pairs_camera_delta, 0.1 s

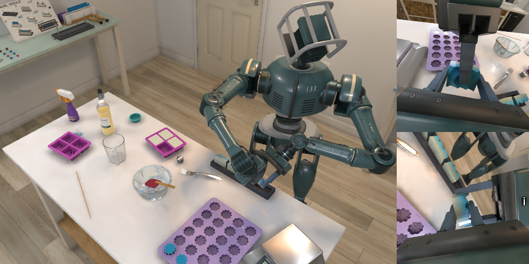R 228 176 1301, 39 36 85, 72 -69 -4, 28. L 235 178 1306, -72 69 5, -50 -57 66, 64. Base. Camera 2053, -2 -76 -65

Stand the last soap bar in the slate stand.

R: position x=+0 y=+0 z=+0 rotation rx=-0.1 ry=+0.0 rz=+0.0 grip=-4 | L: position x=+0 y=-1 z=-1 rotation rx=+0.0 ry=+0.4 rz=+0.3 grip=+15 | base forward=+0 left=+0 turn_left=+0.0
